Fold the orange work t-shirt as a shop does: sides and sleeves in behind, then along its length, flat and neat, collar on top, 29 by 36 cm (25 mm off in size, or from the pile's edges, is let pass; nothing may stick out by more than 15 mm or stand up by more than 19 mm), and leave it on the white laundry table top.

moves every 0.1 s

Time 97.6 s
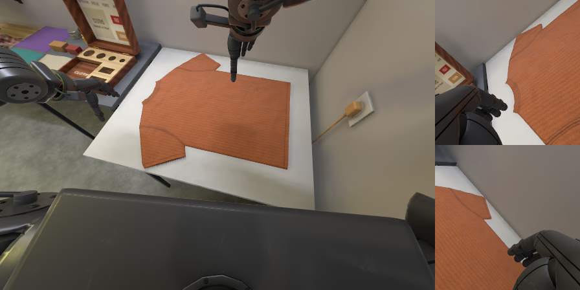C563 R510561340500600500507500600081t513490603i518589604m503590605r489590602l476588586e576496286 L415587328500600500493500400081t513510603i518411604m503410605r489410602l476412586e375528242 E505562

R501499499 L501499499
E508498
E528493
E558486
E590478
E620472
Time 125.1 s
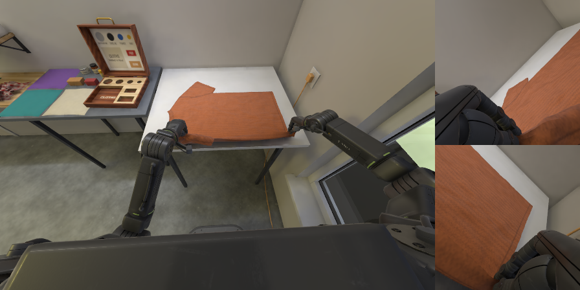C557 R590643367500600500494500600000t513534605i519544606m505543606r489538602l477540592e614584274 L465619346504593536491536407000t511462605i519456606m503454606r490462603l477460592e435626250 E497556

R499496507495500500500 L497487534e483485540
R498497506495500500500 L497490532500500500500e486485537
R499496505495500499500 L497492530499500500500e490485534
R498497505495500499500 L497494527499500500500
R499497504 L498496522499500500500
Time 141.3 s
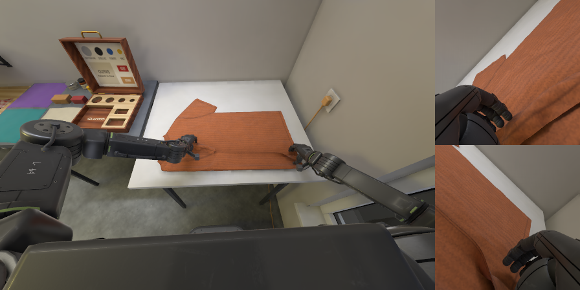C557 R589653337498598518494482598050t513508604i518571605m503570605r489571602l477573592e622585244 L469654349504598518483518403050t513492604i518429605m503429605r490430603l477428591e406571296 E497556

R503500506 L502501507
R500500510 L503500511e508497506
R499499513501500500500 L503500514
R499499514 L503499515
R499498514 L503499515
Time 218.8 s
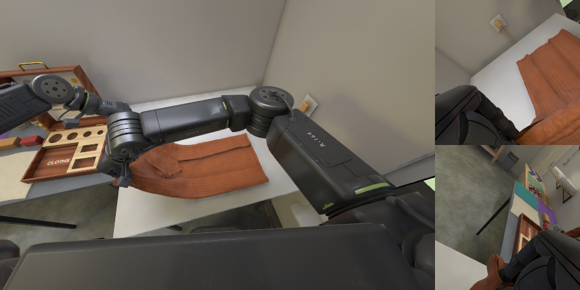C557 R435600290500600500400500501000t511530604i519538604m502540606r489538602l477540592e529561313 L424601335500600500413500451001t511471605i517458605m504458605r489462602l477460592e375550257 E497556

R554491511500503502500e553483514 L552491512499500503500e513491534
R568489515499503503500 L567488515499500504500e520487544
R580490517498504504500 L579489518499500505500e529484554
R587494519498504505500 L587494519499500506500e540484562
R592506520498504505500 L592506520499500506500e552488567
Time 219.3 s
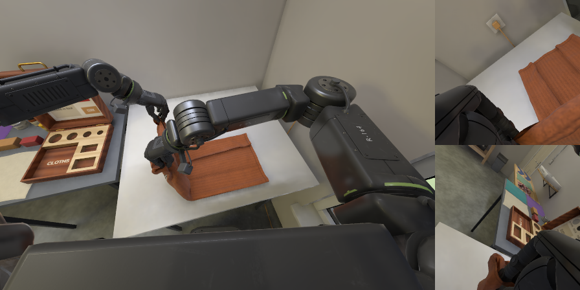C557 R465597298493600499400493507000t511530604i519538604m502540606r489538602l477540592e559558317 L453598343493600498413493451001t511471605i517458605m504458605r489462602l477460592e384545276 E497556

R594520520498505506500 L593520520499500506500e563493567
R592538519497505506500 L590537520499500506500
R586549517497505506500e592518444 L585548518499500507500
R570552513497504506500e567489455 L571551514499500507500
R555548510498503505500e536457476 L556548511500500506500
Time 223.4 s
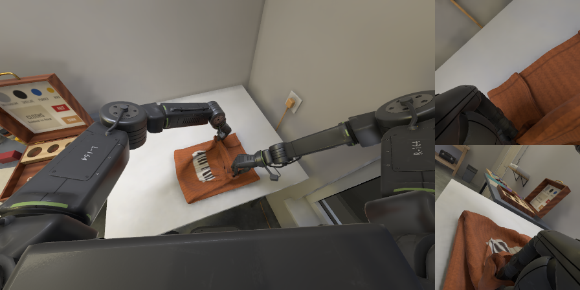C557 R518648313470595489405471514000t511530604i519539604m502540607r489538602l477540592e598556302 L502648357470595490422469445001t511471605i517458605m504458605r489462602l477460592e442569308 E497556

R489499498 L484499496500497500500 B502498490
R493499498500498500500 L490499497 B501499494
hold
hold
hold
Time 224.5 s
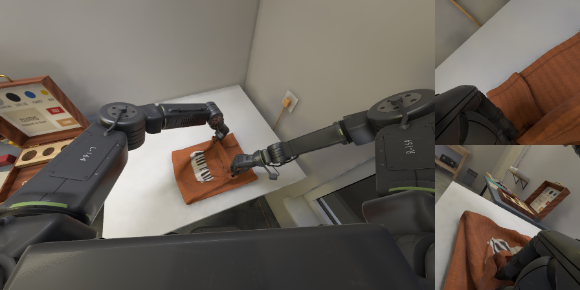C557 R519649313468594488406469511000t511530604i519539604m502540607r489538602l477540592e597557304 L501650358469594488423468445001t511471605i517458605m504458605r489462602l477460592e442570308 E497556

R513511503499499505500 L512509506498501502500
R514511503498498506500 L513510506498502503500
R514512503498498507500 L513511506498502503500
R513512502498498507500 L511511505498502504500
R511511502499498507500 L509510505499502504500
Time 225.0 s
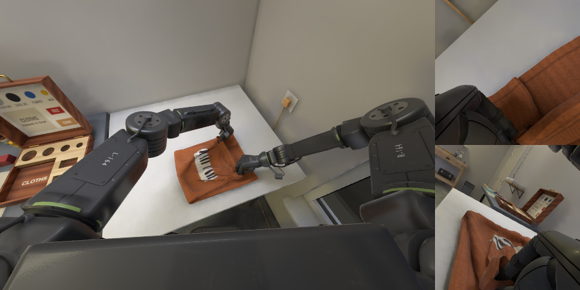C557 R524654315460590484408461510000t511530604i519539604m502541607r489538602l477540592e597561303 L506654361465593486423463448001t511471605i517458605m504458605r489462602l477460592e455575307 E497556

R509509501499498506500 L507508503499502503500
L504505501
R502502499 L501502499500501501500
hold
hold
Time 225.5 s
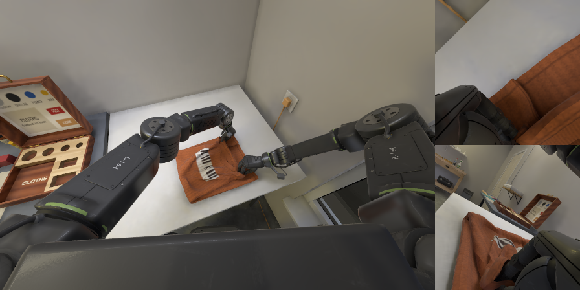C557 R526656316455588483411456509000t511530604i519539604m502541607r489538602l477540592e596565303 L508656362462591485423460450001t511471605i517458605m504458605r489462602l477460592e463578304 E497556

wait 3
R499500498500500498500t503511496i498495498m501496497r500502500l499502500 L499499499500500499500t503485495i500507497m500502499r500498501l499498500
R499501497500501497500t502500499i500509502m501508500r499510501l497511501 L498500499500500498500t502497498i501495501m499492501r500492501l498490501e498507497
R499501497500502496500t502488500i501523502m500518499r499519501l498520501 L498500500501500496500t501511499i501482501m499485500r499477501l499477501
R499500497501502495500t502483500i500523501m500524500r500523501l501524500 L498500500502500495500t501516500i500479500m500482500r500476500l501476500
R499499498501502494500t501484501i499520499m501519499r501514499 L499499500502500495500t500517500i500483499m500487499
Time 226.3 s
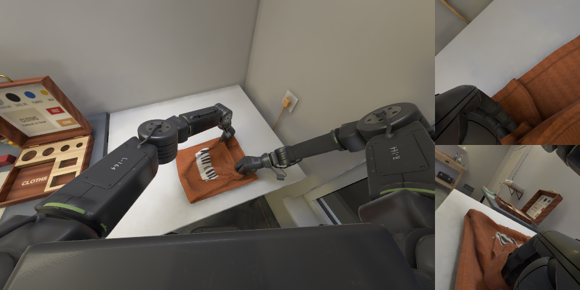C557 R526657315458589483409459510014t512525604i519551607m503552606r488551603l474554593e596564303 L508657362465592486422462450014t513475604i518448607m503448606r488448603l475445593e461579304 E497556

R499499498501502493500m501509499r501508499l503508499 L500499499502499495500t500509500i500490499m500490500r501491499l502492499e490507498
R500499498501503493500t500497500r501506499l501504499 L501499499502499494500
R501499498502503493500 L501499499503499493500i500499500
R502498499502503493500r500503500 L501498500503499493500
R502498499502503493500 L502498500503499493500
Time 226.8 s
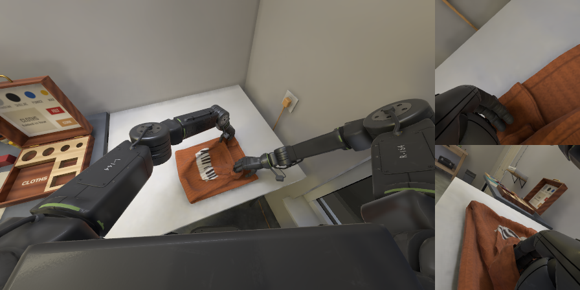C557 R527657315467594487406469513040t513513604i517566606m503566605r490566602l477568592e598561302 L509657363474596489420472447040t512487605i518435605m503435605r489434602l477433592e455582304 E497556

R502498499501503493500 L501498500503498493500
R501497499501503493500 L500498499503498493500
R500495499501504493500 L499496499503498493500
R498494498502505493500 L499493498504498493500
R498491498502505493500 L497490498504498493500
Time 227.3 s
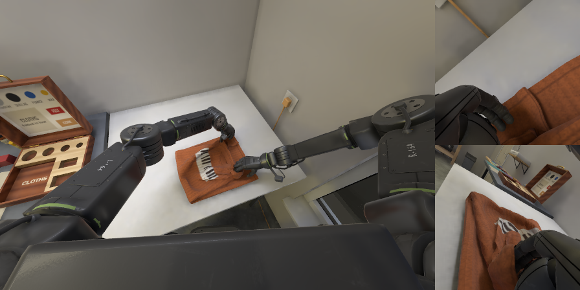C557 R528656315477597490404478518040t513513604i517566606m503566605r489566602l477568592e600558301 L510656363484598493419483444040t512487605i518435606m503435605r489434602l477433592e449583304 E497556

R497489498501505494500 L497488497503497493500
R497488498501504494500 L497487497502498493500
R497488498501504495500 L497487497502498494500
R497488498501503496500 L497488498502498495500
R497490498501503496500 L497490497502498496500
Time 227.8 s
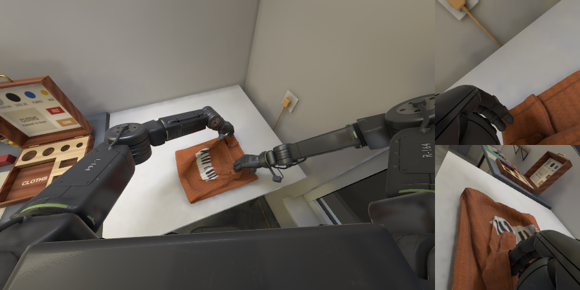C557 R527651315484599494404486524040t513513604i517566606m503566605r489566602l477568592e602555299 L509651363493600497420493441040t512487605i518435606m503435605r489434602l477433592e440582304 E497556

R498493498 L498493497501499497500
L498496498
hold
hold
hold
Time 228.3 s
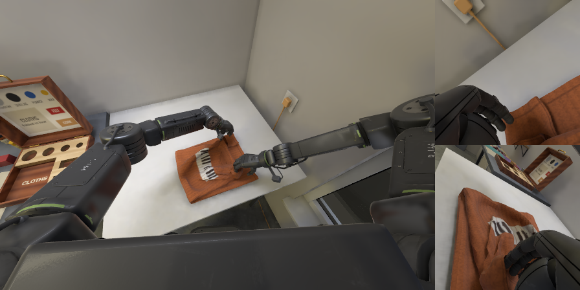C557 R527650314486599494404488525040t513513604i517566606m503566605r489566602l477568592e603554299 L509649363495600498420495440040t512487605i518435606m503435605r489434602l477433592e438582304 E497556

R499500499500501499500t500496500i500504500m500504500r500504500l500504500 L497499496501500499500t500503500i500496500m500496500r500496500l500495500
R500500498501501498500t500490500i500509500m500510500r500510500l501507500 L494499493502500498500t500509500i500490500m500490500r500491500l500490499
R500500498501502497500t500485500i500514500m500515500r500515500l501511498 L492499490502499497500t500514500i500485500m500485500r500486500l500487497
R500499497502503496500t500486500i500513500m500513500r500513500l500509497 L490499489502499496500t500514500i500487500m500486500r500487500l500489496
R500500497502504495500l500508497 L490499488503499495500
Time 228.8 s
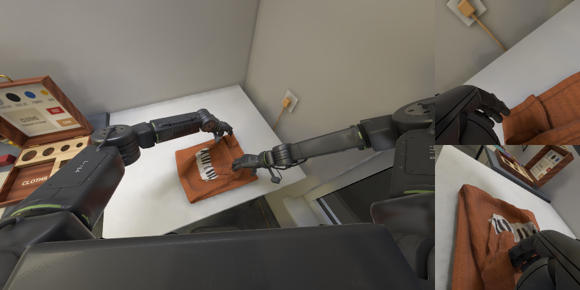C557 R527650314489599496404491527067t512500605i517579606m503579605r489580603l477578590e604555298 L507649360498600500420499440067t512500605i518421606m503421606r489421603l477420590e433583303 E497556

R501500497502504494500 L490499487504499494500
R501500496502504494500 L491500487504499494500i500499500
R501500497502504494500e504508495 L492500488503499494500
R501500496501504494500 L493500489503499494500
R501499497501504494500e504508495 L495500490504499494500
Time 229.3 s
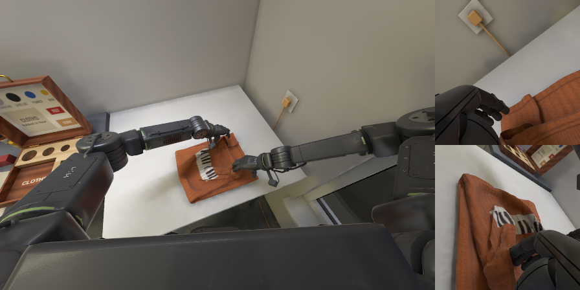C557 R529650313499600499406499533074t512496604i517583606m503582605r489583603l477583589e607558295 L504649356508600506422510438075t512504605i518417606m503417606r489417602l477418589e424585299 E497556

R501499497500503494500 L497503491504499494500
R501499497499503494500e500505499 L498506493504499494500
R501500497498503495500 L499508494503499495500
R501500498498503495500 L499510495503499496500
R501500498499502496500 L499510495503499497500
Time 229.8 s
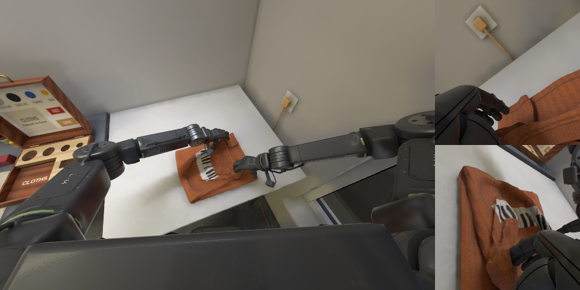C557 R530650313507600497408507538074t512496604i517583606m503582605r489583603l477583589e607560294 L504653354515598512424519438075t512504605i518417606m503417606r489417602l477418589e420590295 E497556

R500499498499502496500 L499509496503499497500
R501499498 L502505499
R502499498500502499500 L504502501
R505499497500502500500 L507500503
R506500497500502500500 L508499504
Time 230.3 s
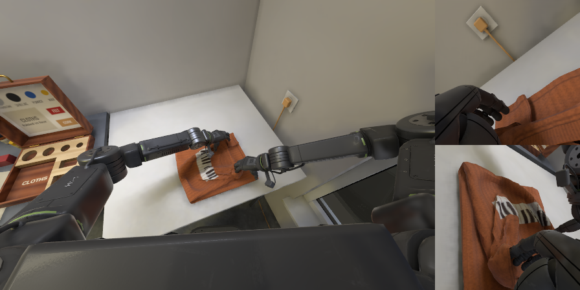C557 R531650312509600496409510540074t512496604i517583606m503582605r489583603l477583589e607560294 L505655354517598514425522438075t512504605i518417606m503417606r489417602l477418589e421593293 E497556

R507500497500503500500 L509498505
R507500497500503500500e507505491 L510498505
R508500497500503500500e509505489 L511498506
R509500496500503500500e508507488 L512498507
R509500497500504500500 L513497507
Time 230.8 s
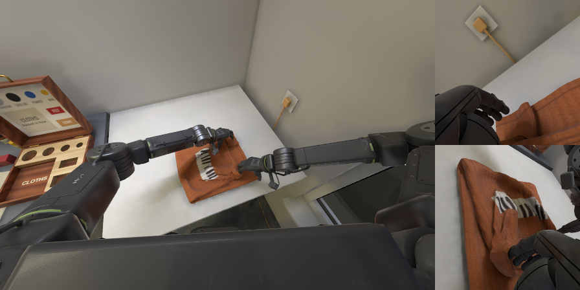C557 R534650311509600495411510544074t512496604i517583606m503582605r489583603l477583589e611561290 L510654357517598514425522438075t512504605i518417606m503417606r489417602l477418589e426592296 E497556

R509500497500504500500 L513497507
R510501497500503500500 L512496508
R510501497500502500500 L513495508
R510501497 L513494509
R510501498 L513494508
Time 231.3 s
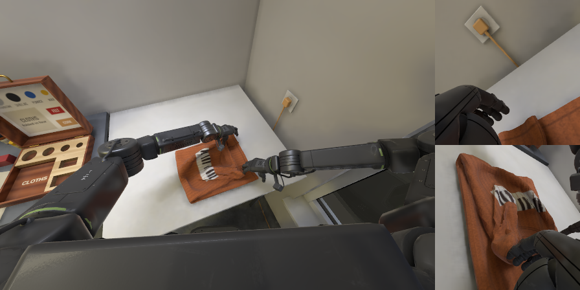C557 R539651310508600495413510547074t512496604i517583606m503582605r489583603l477583589e614562286 L516652361517598514425522438075t512504605i518417606m503417606r489417602l477418589e433591298 E497556

R511501498 L513494509
R511502498 L513496508
R510501498 L513498508
R510501498 L513500508e522493506
R510501498 L513501508
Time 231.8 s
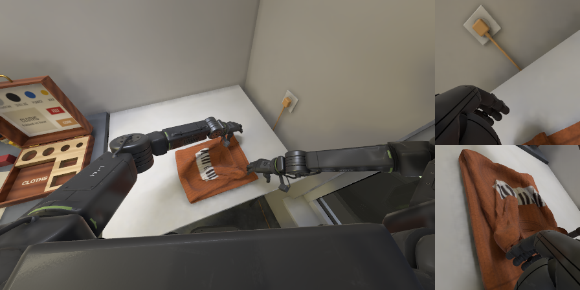C557 R544652310508600495413510548074t512496604i517583606m503582605r489583603l477583589e616560283 L522652365517598514425522438075t512504605i518417606m503417606r489417602l477418589e441589301 E497556

R510500499 L513501508
R510500499 L513502507
R509500499 L512501507
R508500499 L511501506
R508500499 L510501505
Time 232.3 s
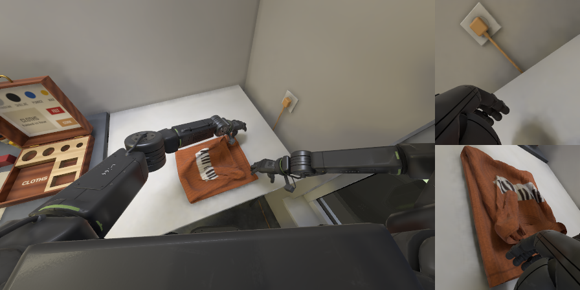C557 R548652310508600495413510547074t512496604i517583606m503582605r489583603l477583589e618559280 L527653369517598514425522438075t512504605i518417606m503417606r489417602l477418589e450588302 E497556

R507500499 L510502504
R506500499 L509502504
R505500500 L507502503
R505499499 L506501502
R503499499
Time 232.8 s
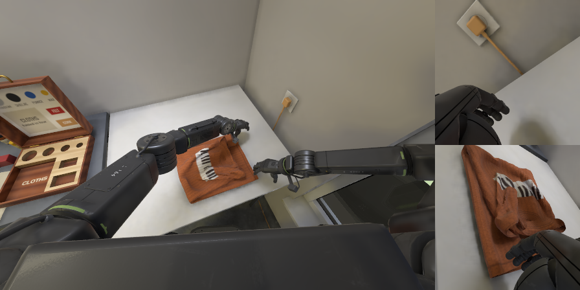C557 R551652310508600495413510548074t512496604i517583606m503582605r489583603l477583589e619558279 L531654371517598514425522438075t512504605i518417606m503417606r489417602l477418589e458588301 E497556

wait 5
L500498498
hold
hold
hold
hold
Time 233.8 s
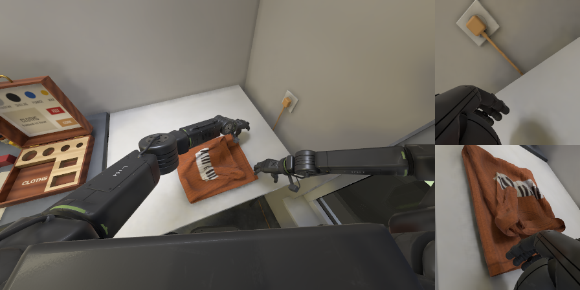C557 R551652310508600495413510547074t512496604i517583606m503582605r489583603l477583589e619557278 L531654372517598514425522438075t512504605i518417606m503417606r489417602l477418589e460588300 E497556

Rt514507501i501505498m500503500r500501500
Rt539531496i502517493m500512499r500508498l499502499
Rt549554482i503527486m500527494r498521493l496505497
Rt533570466i504531479m500540483r497527489l492515489
Rt500565461m500529487r497526486l491519485
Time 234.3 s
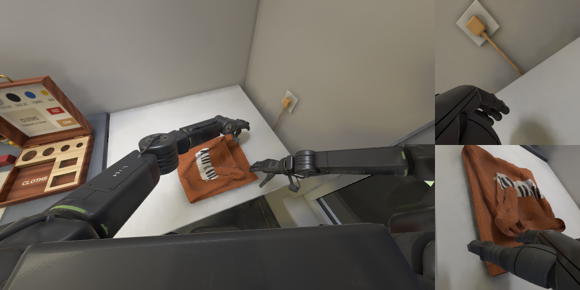C557 R551652310508600495413510547053t565543589i520609593m503609600r488602597l474587586e619557278 L531654372517598514425522438075t512504605i518417606m503417606r489417602l477418589e460588300 E497556

Rt484542474m501517489r498518487l493515487
Rt486519488i501502498m501505495r499506495
Rt493504499i497491509m500495503r500499501l499501498
Rt496491506i492467522m499461516r500481511l500495504
Rt490478510i493440523m500424501r503440510l504466514
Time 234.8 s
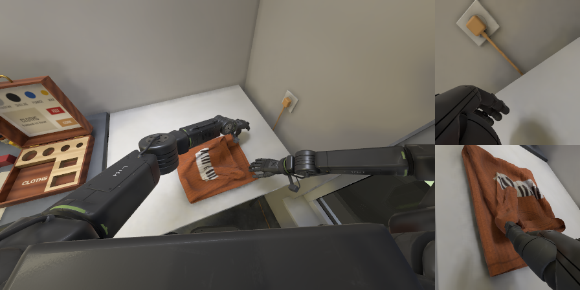C557 R551652310508600495413510547009t547580569i517600599m503603602r486606594l468598577e619557278 L531654372517598514425522438075t512504605i518417606m503417606r489417602l477418589e460588300 E497556

Rt481467506i496434512m501423474r505421480l511438499
Rt474463497i499455502m502451461r505439459l513440474
Rt481473494r503474460l505465464
Rl504491477
Rt494493498i500498499m500499494r500500494l503500493
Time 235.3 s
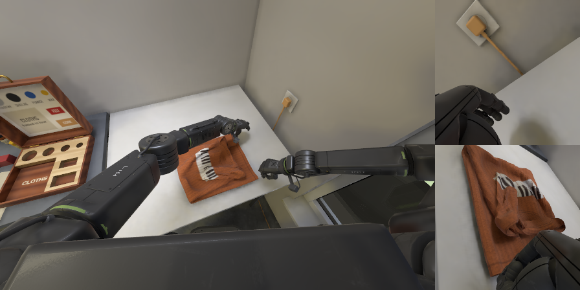C557 R551652310508600495413510547000t521540568i514545606m505537566r492533557l480532553e619557278 L531654372517598514425522438075t512504605i518417606m503417606r489417602l477418589e460588300 E497556

R499499500t497498499i500497499l501500496 L499497498t500498500i500502500m500502500r500502500l500503501
R497496501t497498499i500496499m500500497l501500497 L496491497499498501500t500492500i500507500m500508500r500508500l500508503
R494491503501501500500i500496499 L493484495498497501500t500489500i500511500m500511500r500511500l500512502
R491487505501502500500i500498499 L489478493498495502500t500490500i500510500m500512500r500511500l499512501
R490485507501503500500 L486475492497495502500t500490500i500510500m500512500r500511500l499509499
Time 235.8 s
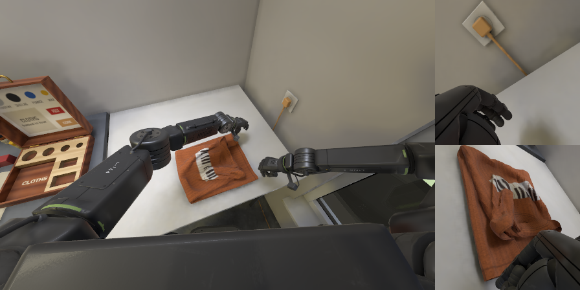C557 R549649312508600495413509549000t517537567i515539604m505537562r491534556l481532550e619557279 L529649370515598513427519435052t513493605i518429606m503429606r489429602l477434592e454585303 E497556

R488485508501503501500 L483476490497494503500t500490500i500510500m500512500r500512500l500509499
R487486509501503501500 L481480488497493503500t500490500i500511500m500512500r500512500l500504500
R484489510i500501501 L478486486497492503500t500490500i500506500m500506500r500506500l500504500
R483493512501502500500 L475491484498492502500t500497500i500506500m500505500r500504500
R480496513502502500500 L470494481498492501500t500496500l500502500
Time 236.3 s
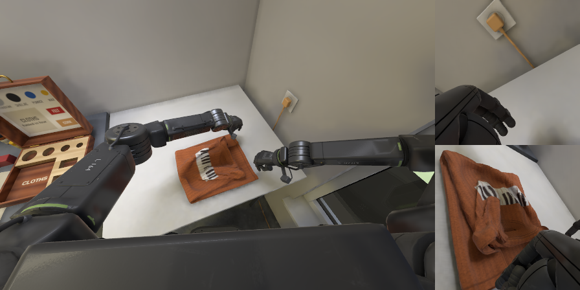C557 R543645317507600496415508552000t517537567i515539604m505537562r491534556l481532550e617556282 L520642365509599510434514427027t512481605i518441606m503442606r489442603l477441592e441582304 E497556

R479498513i500501500 L466496479498491501500t500497499i500504499m500502499
R476498514502501499500 L463496476497491501500t501491498i500506499m500503499
R474499514502501499500 L461497474497491502500t500498500i500501500m501500500
R473499515503502499500i500499500 L459497472497491502500i500499500m500499500
R472499515 L458497471497491502500
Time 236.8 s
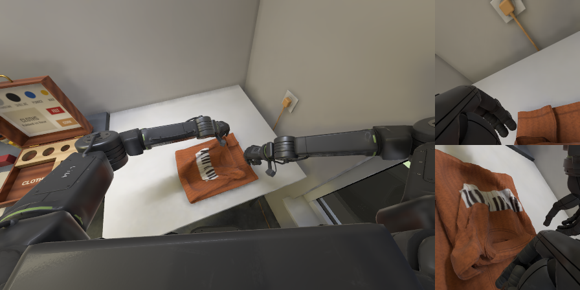C557 R533644323508600499416508554000t517537567i515540604m505537562r491534556l481532550e611559290 L504641355506599508444510418021t513477605i518444605m503444605r489443603l477441592e424585299 E497556

R471498516503501500500i500499500e477505524 L458498470497491502500e461500483
R471499515i500501500 L458499470497491502500e462498482
R471499514503501499500 L460500471497491502500e466498482
R472499514 L462501471497491502500e469499481
R473499513503502499500 L466502472497492502500
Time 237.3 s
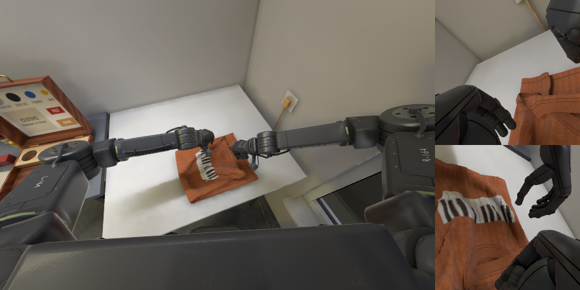C557 R521644330509600502417507555000t517537567i515538604m505537562r491534556l481532550e601561300 L488640342503600505456506410022t513478605i518444605m503443605r489443603l477441592e408585291 E497556

R474499512i500501501 L469504473497493501500
R476500510502501500500 L473509474497494501500
R478501509 L477514474498495501500
R480504508i499502501 L480518474498496501500
R481507507 L483520474498497501500
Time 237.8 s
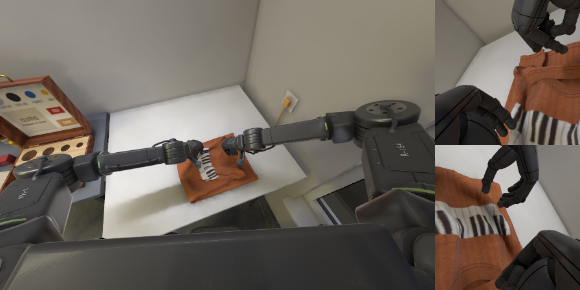C557 R511645334510599503418506556000t517537567i515540605m505537562r491534556l481532550e592564306 L477645331502600503463503407022t513478605i518444605m503443605r489443603l477441592e399586282 E497556

R483510505 L485520475498497501500
R484512505 L487520477498497501500
R487511504 L490518479498497501500
R489510503 L492516482
R493506501 L495511488499498501500e498502496
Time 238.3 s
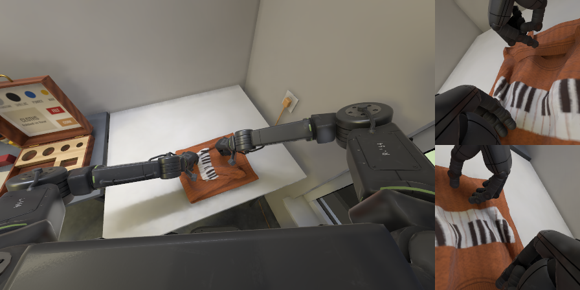C557 R505650337510599503418506556000t517537567i514540604m505537562r491534556l481532550e585568309 L472654322501600500467500406022t513478605i518444605m503443605r489443603l477441592e395590275 E497556

hold
hold
L500499499500500500500
hold
L500499499
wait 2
R501500499 L501501500
